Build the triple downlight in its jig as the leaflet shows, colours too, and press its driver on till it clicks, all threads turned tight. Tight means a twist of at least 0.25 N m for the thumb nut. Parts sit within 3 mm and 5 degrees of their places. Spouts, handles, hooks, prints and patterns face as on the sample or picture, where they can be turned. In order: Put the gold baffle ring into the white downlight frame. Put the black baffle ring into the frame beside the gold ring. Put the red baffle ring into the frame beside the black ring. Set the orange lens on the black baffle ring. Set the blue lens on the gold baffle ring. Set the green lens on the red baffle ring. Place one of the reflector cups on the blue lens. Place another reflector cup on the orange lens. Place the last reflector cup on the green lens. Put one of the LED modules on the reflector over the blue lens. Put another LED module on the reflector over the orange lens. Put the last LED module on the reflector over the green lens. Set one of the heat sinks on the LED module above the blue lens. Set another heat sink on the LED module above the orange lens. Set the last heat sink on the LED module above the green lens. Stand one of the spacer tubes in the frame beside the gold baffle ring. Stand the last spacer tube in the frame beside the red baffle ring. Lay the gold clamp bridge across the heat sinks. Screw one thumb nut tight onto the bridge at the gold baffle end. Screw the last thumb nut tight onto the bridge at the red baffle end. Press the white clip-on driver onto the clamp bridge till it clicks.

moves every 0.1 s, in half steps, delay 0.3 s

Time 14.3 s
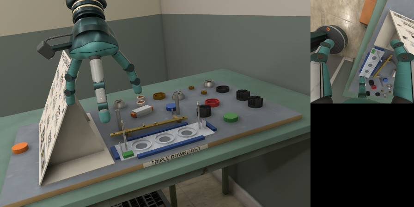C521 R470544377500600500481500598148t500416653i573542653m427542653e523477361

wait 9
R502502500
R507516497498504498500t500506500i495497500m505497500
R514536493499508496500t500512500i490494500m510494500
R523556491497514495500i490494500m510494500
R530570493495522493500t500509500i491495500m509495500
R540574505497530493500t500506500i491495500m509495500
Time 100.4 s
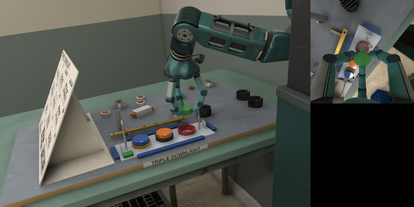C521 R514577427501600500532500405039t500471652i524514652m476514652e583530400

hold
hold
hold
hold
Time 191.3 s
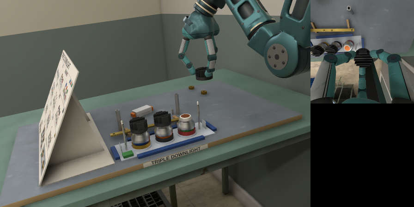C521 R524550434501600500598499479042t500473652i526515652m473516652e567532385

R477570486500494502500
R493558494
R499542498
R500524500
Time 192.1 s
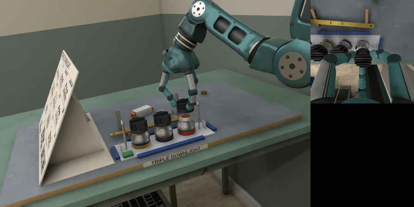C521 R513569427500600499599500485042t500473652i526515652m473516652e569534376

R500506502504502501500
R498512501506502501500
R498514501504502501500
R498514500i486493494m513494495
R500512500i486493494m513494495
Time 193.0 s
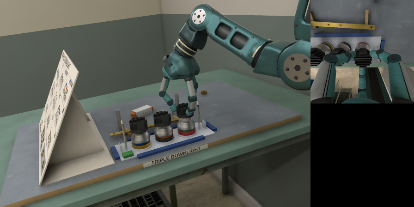C521 R513573428499600502599501483042t500473652i526515652m473516652e570535374

Ri486493495m513494495
Ri486493495m513494495
Ri486493495m513494495
Rt500507497i489495496m510495496
R500500500t500502499i496498499m503498499
R500502500t500499500i501500500m499500500
Rt500499500i501501500
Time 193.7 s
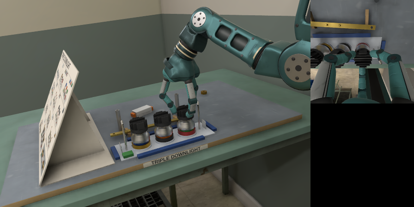C521 R513574428499600502599501483043t500473652i526515652m473516652e570535374

Rt500498500i501501500m499501500
Rt500498500i502501500m498501500
R500496500t500496500i503502500m496502500
R500482500
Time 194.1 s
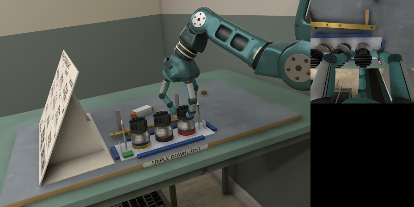C521 R513574428499600502599501483047t500470652i528516652m471517652e570535374

R496464501t500495500i501501500m499501500
R478456505t500497500
R455460514
R424472523
R403484528499498498500
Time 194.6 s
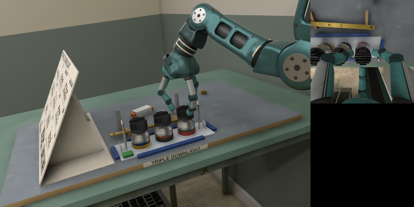C521 R512570428499600502599501483054t500466652i531518652m468518652e568534376

R392492531498498500500
R393496532
R394498530
R396498530500500502500
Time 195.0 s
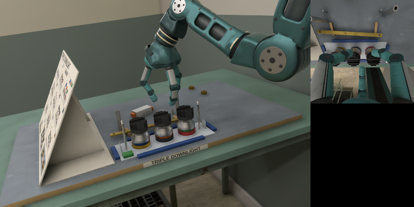C521 R496564433501600502599500484055t500465652i531518652m469518652e555529387

R409498527
R424498523500498502500
R445500515
R462500511
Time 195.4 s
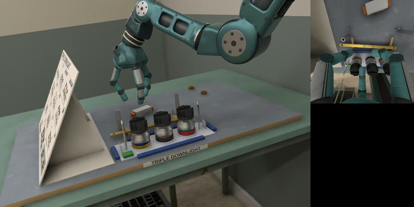C521 R474564439500600500599500484055t500465652i531518652m469518652e539520396

R480500505
R489500503
R496500501500500500500
hold
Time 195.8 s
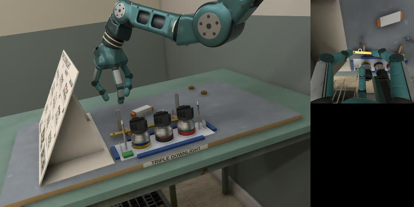C521 R463564442500600500599500485055t500465652i531518652m469518652e532514399

hold
hold
R502520500t500505500i495497500m504498500
R500538498t500511500i490494500m509495500
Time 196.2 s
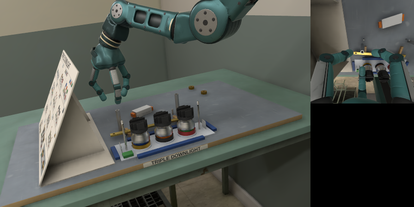C521 R462564442500600500599500485055t500465652i531518652m469518652e532513400

R500548498500502500500t500512500i490494500m510494500
R500544498t500512500i490494500m510494500
R500534500t500505500i495497500m509495500
R500518500t500505500i496497500m504498500
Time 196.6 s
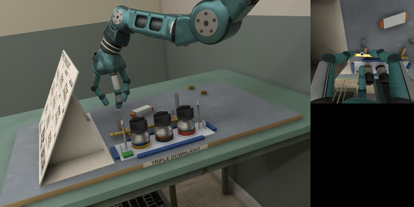C521 R462570442500600500599500484038t500474652i524514653m475514652e532513399

R500506500i497498500m504498500
Rt500504499i495497498m503498499
Rt500501500i498499500m501499500
hold
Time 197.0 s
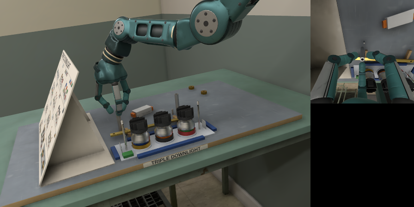C521 R462575442500600500599500484023t500481652i518510653m482510652e532513399

Rt500502501i499500501m501499501
Rt500504500i496498500m503498500
R500502500t500505500m504498500
Rt500506500i495497500m504497500
Rt500505500i496498500m504498500
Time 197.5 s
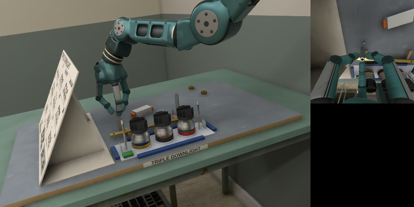C521 R462575442500600500599500484017t500484653i515508653m485509653e532514399

Rt500503500i496497500m504498500
Rt500504498i495497497m505497497
Rt500507496i490494494m510494494
Rt500511493i486492490m514492490
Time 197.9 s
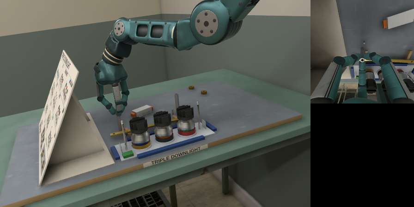C521 R462575442500600500599500484010t500488653i511507653m488507653e532513399

Rm513492492
Ri488493492
R500496500t500510495
R502480500500498500500
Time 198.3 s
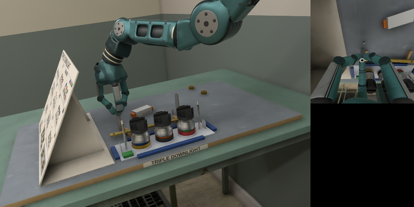C521 R462575442500600500599500484007t500489652i510506652m489507652e532513399

R500460498500494500500
R501438494500486500500
R504422484500476500500
R510412466500470500500
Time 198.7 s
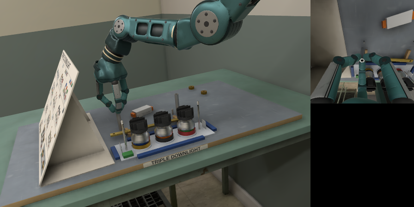C521 R462571442500600500599500486007t500489652i510506652m489506652e532514399

R516412444498466500500
R522430419498462500500
R525450405499464498500
R525474407499468498500
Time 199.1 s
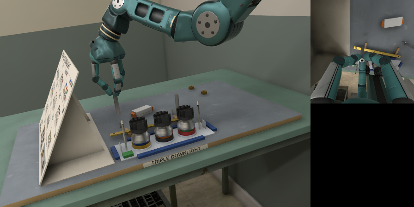C521 R464554435499600501600501506007t500489652i510506652m489506652e533515398

R519488420498474500500
R515500440498480500500
R510504459499486498500
R505506479
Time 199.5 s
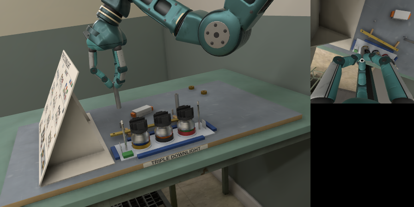C521 R469547417499600501596501529007t500489652i510506652m489506652e536520391

R502504490500496500500
hold
R500500498498500500500
hold
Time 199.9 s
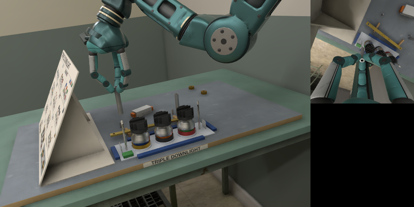C521 R470548411500600500594500535007t500489652i510506652m489506652e537522388

hold
R500500502
hold
hold
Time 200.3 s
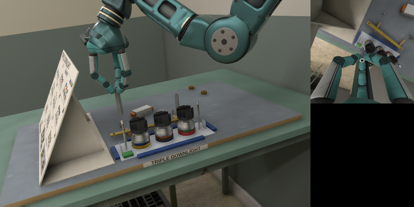C521 R470548411500600500594500535007t500489652i510506652m489506652e537521388

hold
R500506500500498502500
R500514500
R500518500498500501500
R500516500
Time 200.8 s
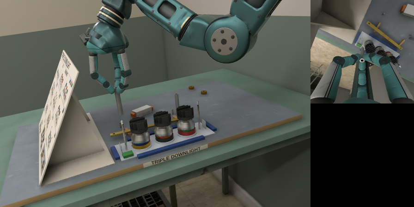C521 R470548411500600499593501536007t500489652i510506652m489506652e537522388

R500516500
R502516500
R502512500
R500508500
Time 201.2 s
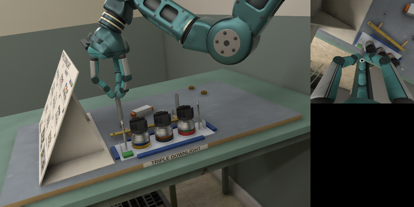C521 R470552411499600498593502536007t500489652i510506652m489506652e539522388

hold
R500502500m512492493
Rm512492493
Ri489493494m512491493
